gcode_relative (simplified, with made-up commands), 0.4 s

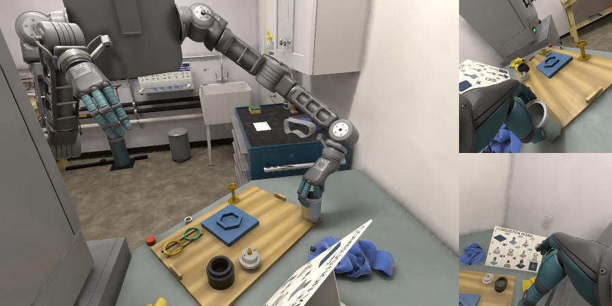R 467 -91 433, 12 31 -94, 99 3 14, 96, tips 15 -12 123, 21 106 124, 4 106 125, -13 107 122. L 514 399 91, 0 0 -100, -17 99 0, 52, tips 14 -14 124, 24 -81 125, 6 -80 125, -10 -41 59. Base. Camera 1035 -87 589, -84 34 -43, 41 91 -7

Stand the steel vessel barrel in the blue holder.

T2 G91 G1 X-0.7 Y-1.2 Z10.0 A0.0 B0.0 C0.0 S36.7
T2 M100 (ring) 0.0 -1.4 -2.5
